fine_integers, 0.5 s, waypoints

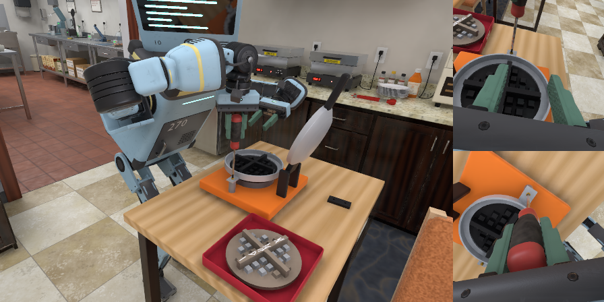R 457 -151 232, -1 3 -100, -69 -72 -1, 29. L 428 26 208, -3 -92 -38, -100 3 0, 49. Base. Camera 873 -753 520, -54 73 -42, 79 61 5
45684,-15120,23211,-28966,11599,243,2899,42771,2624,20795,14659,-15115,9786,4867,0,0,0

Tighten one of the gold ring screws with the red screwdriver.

45747,-15054,22804,-18554,25022,174,24,42834,2627,20761,14664,-15109,9778,4867,-5,-4,1
